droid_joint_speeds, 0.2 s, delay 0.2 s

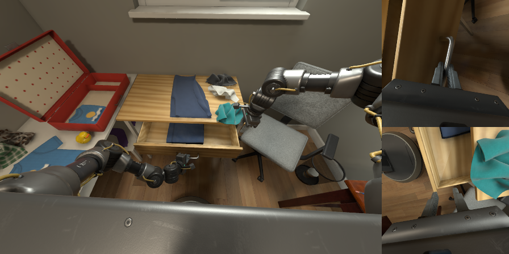R joints 96 34 -117 96 -61 5 61, 539 -253 267, 0 10 -99, 100 1 0, 36. L joints 43 19 -124 91 39 -52 -5, 440 39 48, 68 -34 -65, -69 -1 -72, 12. Torso joints 767. Base. Head 3 54. Camera 124 3 828, 58 3 -81, 5 -100 0

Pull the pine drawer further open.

[0.00, 0.00, 0.00, 0.02, 0.00, -0.01, 0.01, 0.67, -0.27, 0.07, 0.09, 0.28, 0.27, -0.13, -0.43, 1.00, 0.000, 0.000, 0.000, 0.00, 0.00, 0.00]
